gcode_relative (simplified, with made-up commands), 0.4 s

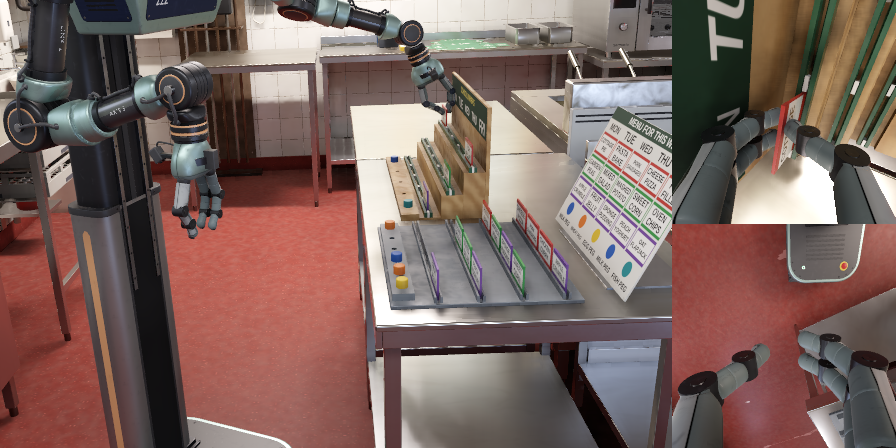R 276 -240 169, 0 0 -100, -2 100 0, 26, tips 0 -22 146, 12 21 147, -12 21 147. L 410 776 171, 38 22 -90, -77 -46 -44, 0, tips 0 8 145, 12 -8 147, -12 -10 147. Base. Camera 976 -1212 594, -39 85 -35, 91 40 -4

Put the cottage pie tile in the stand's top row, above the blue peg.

T1 G91 G1 X0.0 Y0.0 Z0.0 A0.0 B0.0 C0.0 S25.8
T2 G91 G1 X-0.4 Y-0.6 Z-1.9 A1.0 B-1.7 C1.5 S0.0
T2 M100 (thumb) 0.0 11.3 4.1
T2 M100 (index) 0.0 -7.8 3.7
T2 M100 (middle) 0.0 -10.7 5.0
